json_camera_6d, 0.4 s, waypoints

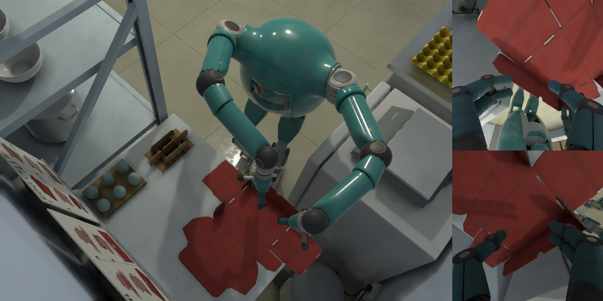R 113 157 1354, -4 58 81, -5 -81 58, 70, tips 0 -44 144, 12 43 145, -12 43 145. L 234 244 1297, -4 20 98, -100 -8 -3, 55, tips 0 42 141, 12 -31 131, -12 -30 131. Base. Camera 1376, 4 -45 -89
{"right": {"position": [0.113, 0.157, 1.354], "rotation": [-0.998, 0.019, -0.064, -0.052, -0.813, 0.579], "gripper": 0.070, "thumb": [0.000, -0.044, 0.144], "index": [0.012, 0.043, 0.145], "middle": [-0.012, 0.043, 0.145]}, "left": {"position": [0.234, 0.244, 1.297], "rotation": [-0.070, 0.977, -0.203, -0.997, -0.077, -0.027], "gripper": 0.055, "thumb": [0.000, 0.042, 0.141], "index": [0.012, -0.031, 0.131], "middle": [-0.012, -0.030, 0.131]}, "base": [0.000, 0.000, 0.000]}

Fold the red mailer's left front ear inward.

{"right": {"position": [0.104, 0.193, 1.351], "rotation": [-0.867, 0.349, -0.355, -0.485, -0.751, 0.448], "gripper": 0.069, "thumb": [0.000, -0.044, 0.144], "index": [0.012, 0.043, 0.145], "middle": [-0.012, 0.042, 0.145]}, "left": {"position": [0.316, 0.214, 1.324], "rotation": [0.294, 0.947, -0.131, -0.937, 0.259, -0.234], "gripper": 0.045, "thumb": [0.000, 0.032, 0.129], "index": [0.012, -0.030, 0.131], "middle": [-0.012, -0.030, 0.130]}, "base": [0.000, 0.000, 0.000]}
